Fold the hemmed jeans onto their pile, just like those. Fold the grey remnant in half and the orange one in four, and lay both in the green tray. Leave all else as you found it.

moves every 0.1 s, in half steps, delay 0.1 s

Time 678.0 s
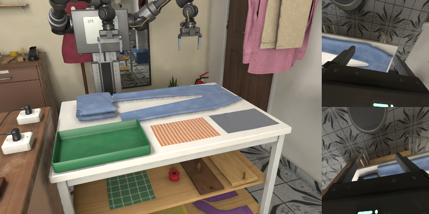C524 R425569617500600500597500525110e375485584 L543569622500600500597500525110e539473680

hold
R500496500 L500496500
R500484500e500484500 L500484500e500484500
R500468500e500468500 L500468500e500468500
R498454500e498456500 L498452500e500456500
R498444500e496448502 L498444502e496450502
R498448500e498450502 L498448500e498452502
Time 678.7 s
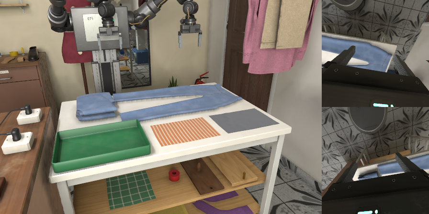C524 R425563617500600500597500525110e375479584 L543563622500600500597500525110e539468680

R500452500e500454502 L500452500e498454500
R500458500e500458500 L500456500e500456500
R500458500e502458500 L500458500e500458500
R500460500e502458500 L500460500e502458498
R500456500e500456500 L500456500e500456498
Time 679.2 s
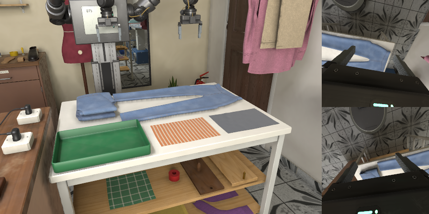C524 R425551617500600500597500525110e374467584 L543551622500600500597500525110e538456681

R500456500e500456500 L500456500e500456500
R498464500e502462498 L498464500e504462498
R500478500e504474496 L500478500e506472497
hold
R500500500 L500500500
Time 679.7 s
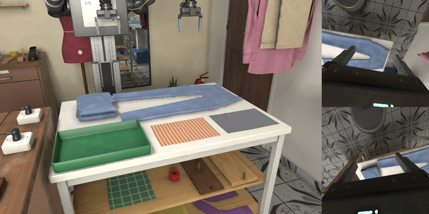C524 R425541617500600500597500525110e375457584 L543541622500600500597500525110e539446680

hold
hold
hold
hold
hold
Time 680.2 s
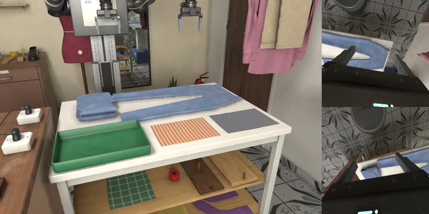C524 R425541617500600500597500525110e375457584 L543541622500600500597500525110e539446680

L500500500498504500500
L500498500498508502500
L500498502496512502500
L502496502494516503500
L502496502492520503500
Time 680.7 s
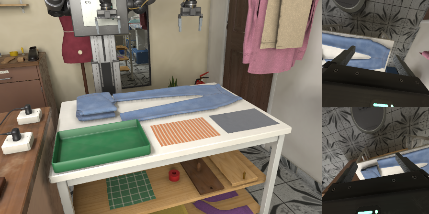C524 R425541617500600500597500525110e375457584 L543541622499600499598501520110e539446682

L502496502490524503500
L502498502488528503500
L502496500486532504500
L500496500484536504500
L498498500482540502500
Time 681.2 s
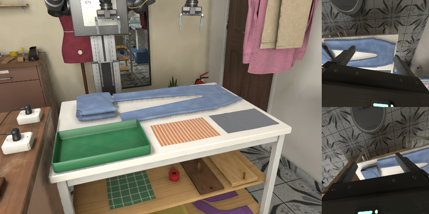C524 R425541617500600500597500525110e375457584 L544540623495599490600505498110e542449689

L498498498480544500500e519532542
L498498496478548500500
L498500496478552499500
L495502494475554497500
L491502493471556495500e519552544
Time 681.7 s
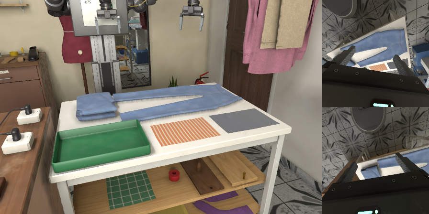C524 R425541617500600500597500525110e375457584 L544540622487596477591502458110e546457699

L487504491469558493500e521562546
L487510493469558491500e521566542
L485518494467560492500e520572536
L479530492467560492500e520578532
L473540491469560489500e521586522
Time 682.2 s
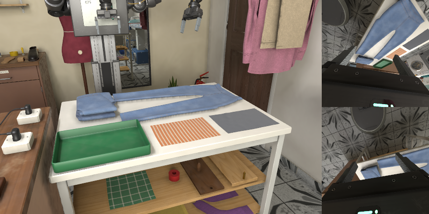C524 R425541617500600500597500525110e375457584 L541542620476589461558481421110e551472710

L465550492471558491500e519590510
L454554489473556493500e518592500
L446556484475556493500e516588484
L437554477475558491500e516582468
L426552472473562489500
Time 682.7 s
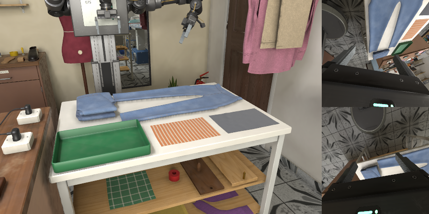C524 R425541617500600500597500525110e375457584 L531555618459580456512457411110e556494711

L420544469472566487500e512568446
L416538467472568485500e508560433
L413528464470570483500e507544421
L412524466468572484500e503530419
L414518468468574482500e500518411
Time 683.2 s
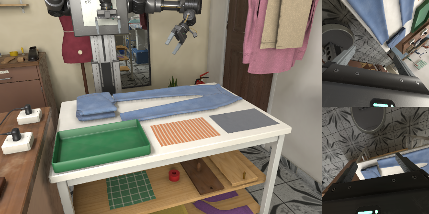C524 R425541617500600500597500525110e375457584 L511566610444575465459438433110e558510696

L420514473467574478500e498506408
L431508478469572475500e494494410
L437506481469572475500e490484413
L448502484471572473500e488470409
L460502488473570473500e487458417
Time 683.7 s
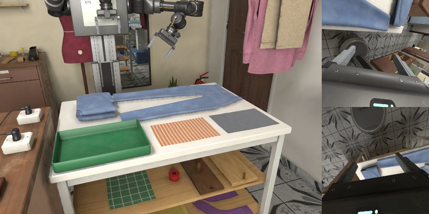C524 R425541617500600500597500525110e375457584 L492569604441579481421439491110e557511674

L471498489475570471500e483450419
L481498492479566470500e480446428
L493494495480562470500e479440438
L504494496483558472500e474434447
L511490495485556472500e474436453
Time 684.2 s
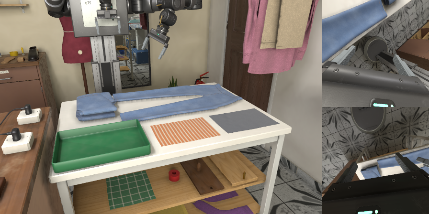C524 R425541617500600500597500525110e375458584 L485569601455589495422464551110e552499655

L518490496487552471500e471436459
L524486497489548471500e472436467
L528484497493542473500e473438473
L530482497495538474500e473442477
L530482497496534478500e474446483
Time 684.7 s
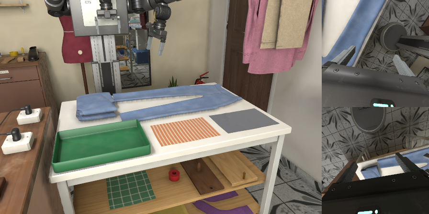C524 R425541617500600500597500525110e375457584 L490566600477597500447488584110e545482645

L530482497496530478500e477450489
L528482499498524480500e479458490
L524484499498520484500e483468494
L520486500501516488500e485470496
L516490500501512490500e490478497
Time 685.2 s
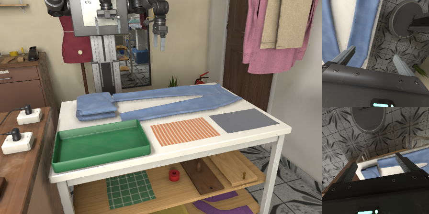C524 R425541617500600500597500525110e375457584 L498561599495600500469498595110e539471643

L512490499499508492500e490482497
L506494499500506496500
L502498500
hold
hold
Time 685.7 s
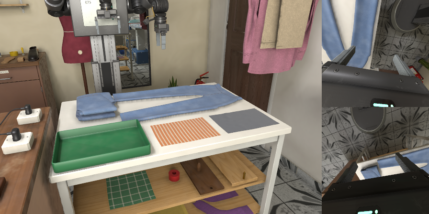C524 R425541617500600500597500525110e375457584 L500560599500600500476500597110e537467642

hold
B500500501
B500500508
B500500520
B500500534
L504500504 B500500546
R504500504 B500500556
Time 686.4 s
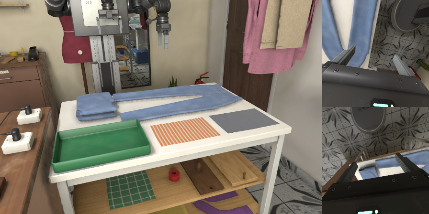C524 R428541619500600500595500530110e381457583 L505560604500600500470500595110e540467650

L502500504 B500500564
L500500502500498500500 B500500571
B500500574
L498498502 B500500576
L498498502 B500500577
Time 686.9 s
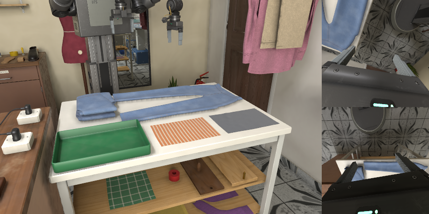C524 R445541629500600500585500552110e408457582 L523560634500600500447500585110e546468686

B500500574
B500500569
B500500562
B500500554
L498500496 B500500543
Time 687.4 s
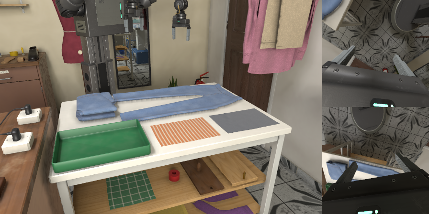C524 R461541645500600500568500573110e436457589 L534560670500600500427500568110e542467726

B500500532
L500500496 B500500520
B501500508
R498500496 L500498496500502500500 B508500501
B520500499
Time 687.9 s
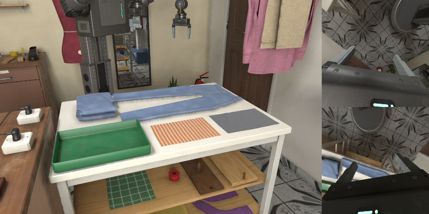C524 R465541652500600500560500580110e447457594 L535560685500600500420500560110e537468741

B533500499
B544500499
B553500499
B560500500
B563500500
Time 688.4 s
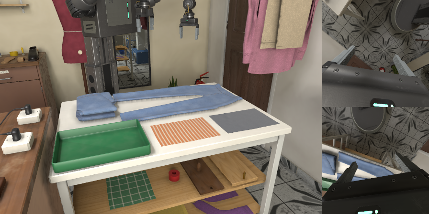C524 R480541640500600500560500580110e462457582 L550560672500600500420500561110e552467729

B563500500
B559500500
B552500500
B544500500
L494498503 B532500500
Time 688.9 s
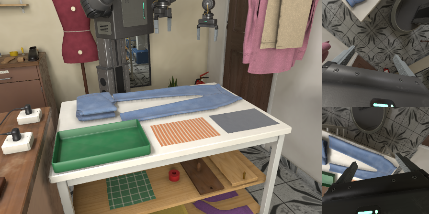C524 R506541620500600500560500580110e488457563 L577560652500600500420500561110e578467710

B519500500
B507500498
B501500491
B499500478
B499500464
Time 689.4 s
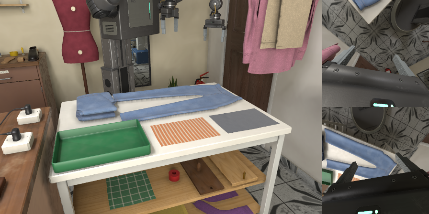C524 R513541614500600500561500579110e494457557 L584560646500600500421500561110e586468703

L503500492 B500500452
B500500441
R497500494 L499500494 B500500434
B500500428
L494498501 B500500426
